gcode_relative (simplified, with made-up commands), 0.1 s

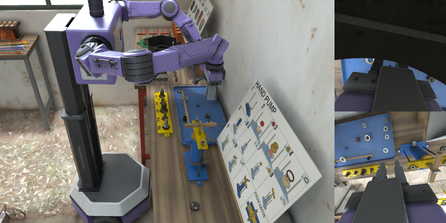R 525 -243 272, 0 0 -100, 9 -100 0, 24. L 609 95 26, 21 2 -98, 9 -100 0, 33. Base. Camera 339 -1198 931, 1 79 -62, 100 0 2

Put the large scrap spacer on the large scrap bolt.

T2 G91 G1 X0.0 Y0.0 Z0.0 A0.0 B0.0 C0.0 S0.3
